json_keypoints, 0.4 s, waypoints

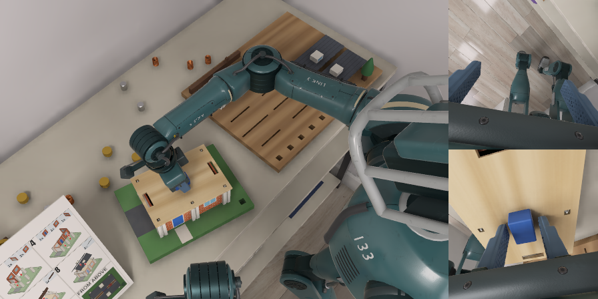R 499 -149 119, -20 -17 -96, 65 -76 0, 41. L 349 187 261, 0 0 -100, 0 -100 0, 110. Base. Camera 295 368 1114, 10 -53 -84, -98 -18 0
{"right": {"points": [523.4, -128.5, 234.8, 479.4, -125.5, 119.0, 519.1, -172.1, 118.9]}, "left": {"points": [349.3, 187.3, 381.0, 349.3, 122.3, 261.0, 349.3, 252.3, 261.0]}, "base": [0.0, 0.0, 0.000]}

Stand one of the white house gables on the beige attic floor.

{"right": {"points": [516.6, -160.3, 282.2, 477.5, -161.9, 166.2, 508.9, -198.5, 166.2]}, "left": {"points": [349.8, 187.2, 381.3, 349.8, 122.2, 261.3, 349.8, 252.2, 261.3]}, "base": [0.1, 0.0, 0.000]}
